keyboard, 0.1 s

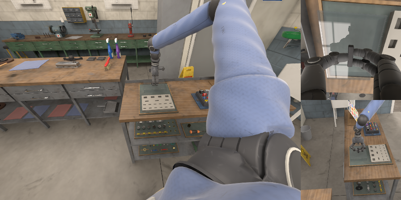R 38 541 868, 0 100 0, 8 0 -100, 7, tips 0 -17 158, 15 13 160, -15 13 160. Base. Head -37 40. Camera 611, 0 65 76, 100 0 0

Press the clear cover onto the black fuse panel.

> d2 r16 x7
